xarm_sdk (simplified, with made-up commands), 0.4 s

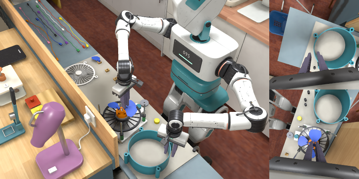R 502 -40 187, 0 0 -100, 96 27 0, 12. L 466 279 119, 0 0 -100, 47 -88 0, 26. Base. Camera 1010 739 1272, -41 -56 -72, -81 58 1
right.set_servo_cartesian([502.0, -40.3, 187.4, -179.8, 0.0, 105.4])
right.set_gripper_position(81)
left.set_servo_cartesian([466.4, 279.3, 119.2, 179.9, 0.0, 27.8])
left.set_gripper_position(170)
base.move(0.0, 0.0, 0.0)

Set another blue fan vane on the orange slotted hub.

right.set_servo_cartesian([504.2, -38.5, 171.3, -179.8, 0.1, 100.1])
right.set_gripper_position(1)
left.set_servo_cartesian([466.3, 279.1, 119.4, 179.9, 0.1, 27.8])
base.move(-0.2, 0.0, 0.0)
